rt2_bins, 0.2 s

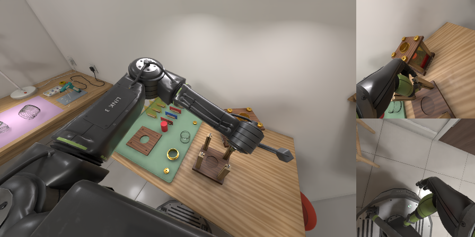R -63 -312 445, 37 52 -77, -37 -67 -64, 96, tips 15 -12 123, 21 106 124, 4 106 125, -13 107 122, -28 104 102. L 400 -111 984, 1 0 -100, -98 20 -1, 6, tips 16 -31 124, 16 -59 125, 6 -45 63, -10 -43 56, -22 -42 51. Base. Head 19 48. Camera 95 24 1423, 63 22 -74, 32 -95 0

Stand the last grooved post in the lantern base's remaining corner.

0 128 128 128 128 128 128 0 128 128 128 128 128 128 128 128 128 128 128 128 128 128 128 128 128 127 128 128 128 255 126 141 136 125 116 137 128 128 128 128 128 128 128 128 128 128 128 128 128 128
